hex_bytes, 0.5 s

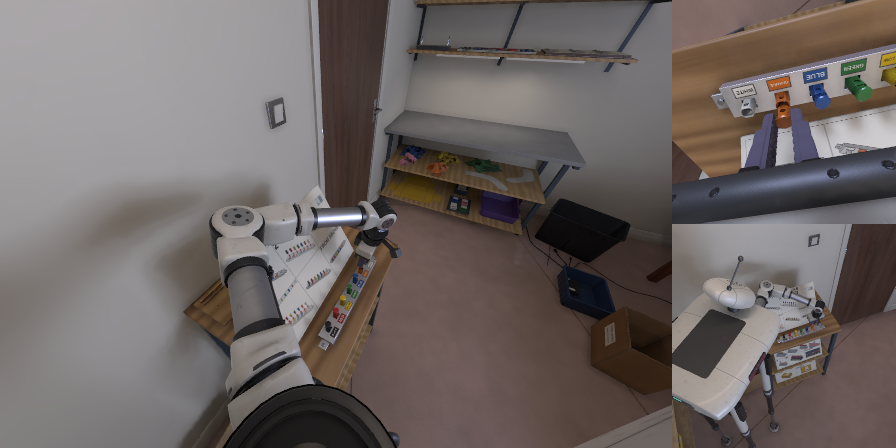R 89 608 492, -15 99 8, -47 0 -88, 17. Base. Camera 682, 0 66 75, 100 0 0

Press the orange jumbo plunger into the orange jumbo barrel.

8207FB885800800800FFF800800800
